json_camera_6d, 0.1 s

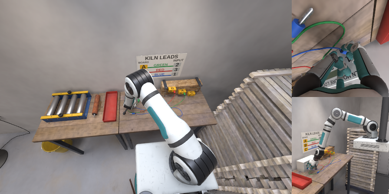R -143 61 1111, -7 2 100, -8 -100 2, 37, tips 0 28 100, 17 -6 147, 15 21 147, -15 21 147, -17 -6 147. Base. Camera 974, 0 -59 -81
{"arm": {"position": [-0.143, 0.061, 1.111], "rotation": [-0.995, 0.079, -0.067, -0.080, -0.997, 0.019], "gripper": 0.037, "thumb": [0.000, 0.028, 0.100], "index": [0.017, -0.006, 0.147], "middle": [0.015, 0.021, 0.147], "ring": [-0.015, 0.021, 0.147], "little": [-0.017, -0.006, 0.147]}, "base": [0.000, 0.000, 0.000]}

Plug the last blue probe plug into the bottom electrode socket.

{"arm": {"position": [-0.139, 0.066, 1.090], "rotation": [-0.986, 0.132, -0.106, -0.135, -0.990, 0.029], "gripper": 0.037, "thumb": [0.000, 0.027, 0.099], "index": [0.017, -0.006, 0.147], "middle": [0.015, 0.021, 0.147], "ring": [-0.015, 0.021, 0.147], "little": [-0.017, -0.006, 0.147]}, "base": [0.000, 0.000, 0.000]}
